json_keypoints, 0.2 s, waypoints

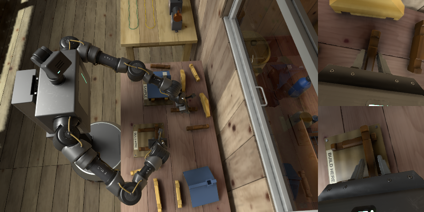R 492 -192 36, 4 54 -84, 100 -7 1, 38. L 724 -5 20, 42 -3 -91, -8 -100 0, 35. Base. Camera 428 -644 1428, 7 44 -90, 99 -13 1
{"right": {"points": [487.4, -257.6, 136.5, 463.3, -190.5, 35.7, 521.6, -194.4, 36.1]}, "left": {"points": [674.3, -1.0, 128.9, 722.2, -32.7, 19.9, 726.8, 22.4, 20.0]}, "base": [0.0, 0.0, 0.000]}

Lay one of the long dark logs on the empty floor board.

{"right": {"points": [487.2, -257.4, 136.7, 459.1, -190.0, 35.8, 525.8, -194.5, 36.3]}, "left": {"points": [674.2, -1.4, 129.4, 723.6, -16.8, 20.5, 725.4, 5.7, 20.5]}}
